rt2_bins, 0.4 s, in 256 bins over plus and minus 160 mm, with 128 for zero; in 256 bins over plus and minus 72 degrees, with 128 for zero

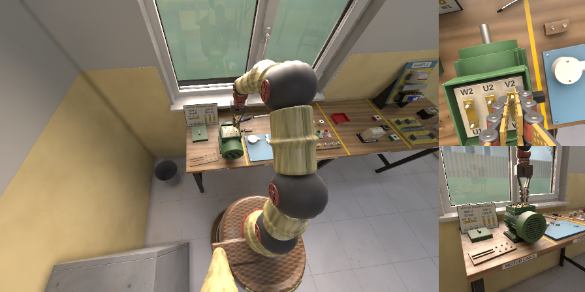R 632 11 220, -1 0 -100, -15 -99 0, 6. Camera 48 184 950, 51 -6 -86, -11 -99 0

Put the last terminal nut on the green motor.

0 128 128 126 128 128 128 255
